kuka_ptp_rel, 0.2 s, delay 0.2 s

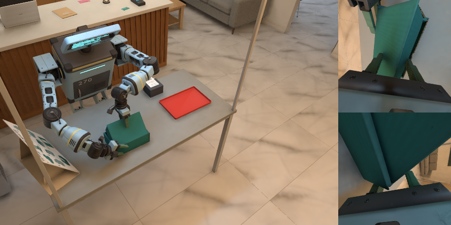R joints 101 22 -98 51 -34 57 3, 630 -60 871, -3 81 -59, 0 59 81, 50. L joints 123 13 -97 88 91 -83 -16, 527 10 983, 14 -1 -99, -99 1 -14, 63. Torso joints 430. Base. Camera 1581 -467 2178, -57 44 -70, 58 81 4

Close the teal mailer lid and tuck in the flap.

R: PTP_REL {A1 -0.08, A2 -0.06, A3 0.02, A4 -0.15, A5 0.02, A6 0.06, A7 -0.08}
L: PTP_REL {A1 -0.17, A2 -0.19, A3 -4.18, A4 5.71, A5 -9.53, A6 2.11, A7 8.66}
L: GRIP(63.2)
